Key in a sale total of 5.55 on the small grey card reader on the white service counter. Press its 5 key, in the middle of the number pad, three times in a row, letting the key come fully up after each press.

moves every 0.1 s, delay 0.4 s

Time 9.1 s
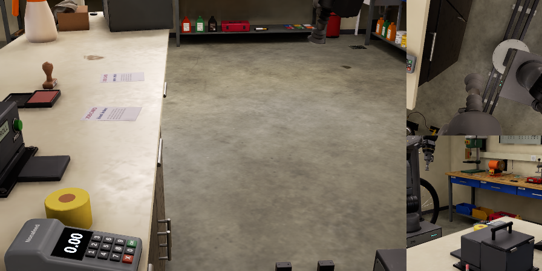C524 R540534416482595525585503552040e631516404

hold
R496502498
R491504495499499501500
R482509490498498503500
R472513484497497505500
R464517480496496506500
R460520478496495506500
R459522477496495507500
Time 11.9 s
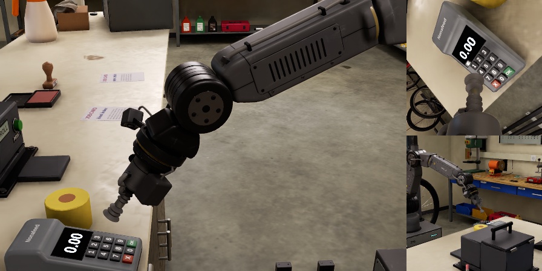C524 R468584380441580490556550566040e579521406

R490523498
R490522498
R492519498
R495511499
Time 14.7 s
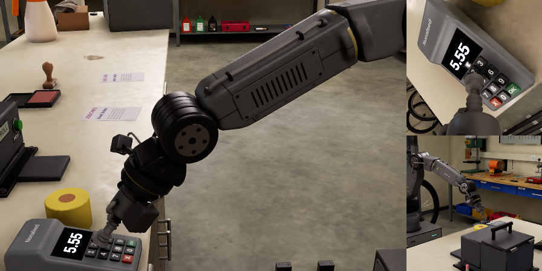C524 R465591380441580490556550566040e574523405

R510478501
R506485501
R504490501
hold
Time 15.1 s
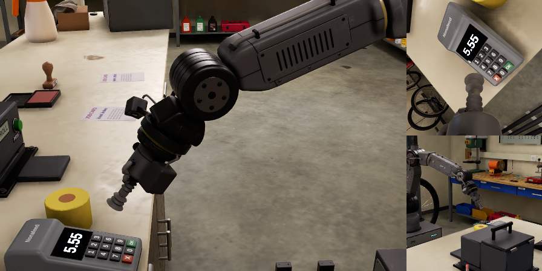C524 R471577381441580490556550566040e583519406

hold
hold
hold
hold
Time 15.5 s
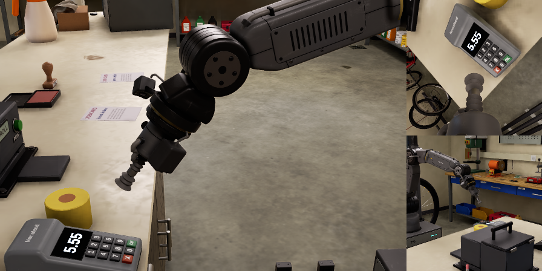C524 R473573381441580490556550566040e586518406

hold
hold
hold
hold
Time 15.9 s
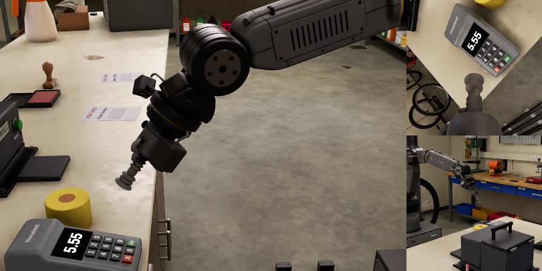C524 R473573381441580490556550566040e586518406

hold
hold
hold
hold
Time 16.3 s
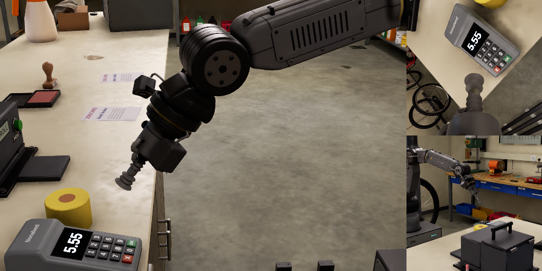C524 R473573381441580490556550566040e586518406

done
